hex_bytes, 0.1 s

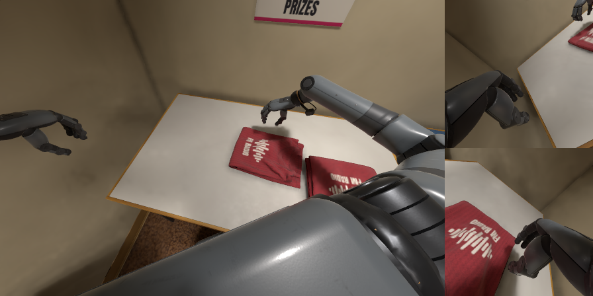R 232 507 510, -6 100 2, -94 -6 33, 41, tips 17 18 123, 26 75 125, 6 75 125, -15 75 121. L -414 326 246, 0 100 9, -23 9 -97, 35, tips 17 -21 124, 26 -72 125, 6 -72 125, -15 -73 121. Base. Head -20 55. Camera 635, 0 82 57, 100 0 0

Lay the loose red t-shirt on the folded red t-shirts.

8148E48348227FA818931800800800800800800800800800800800800800800800800800800A27800800800800800800800800800800800800800800800800800
